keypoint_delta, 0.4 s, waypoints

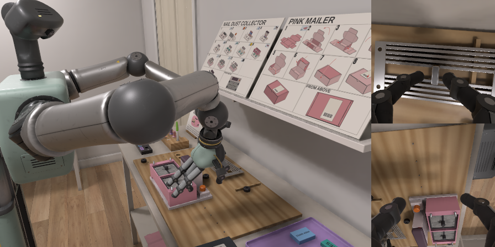R 38 440 740, -9 97 23, -93 1 -37, 74, tips 0 -47 145, 23 102 129, 0 45 146, -23 102 129. L 125 547 1155, 27 94 20, 39 9 -92, 24, tips 0 22 145, 23 -100 132, 0 -20 147, -23 -103 129. Base. Camera 614, -1 32 95, 100 4 0

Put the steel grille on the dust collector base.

R500500500504500501496500498t500500500i500499501m500500500r500500500 L498530499502500495499500504t500500500i500496496m500500500r500500500 B500500500
